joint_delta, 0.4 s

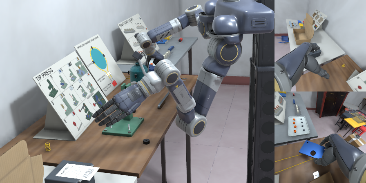R joints 74 90 -110 88 58 -98 169, 387 -560 75, 26 -31 -91, -80 -61 -2, 36, tips 15 12 125, 15 80 125, 7 45 63, -10 42 56, -22 41 51. L joints 13 28 32 120 12 -88 41, 490 411 212, 72 -33 -61, -42 -91 0, 96, tips 15 12 123, 21 -106 124, 4 -106 125, -13 -107 122, -28 -104 102. Torso joints 534. Base. Camera 257 1651 714, 10 -94 -33, -99 -8 -6

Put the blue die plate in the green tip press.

R516581565550562451461484t501522497i502477496m500499501r500500500l500500500 L500498501500501502500500 B500500500
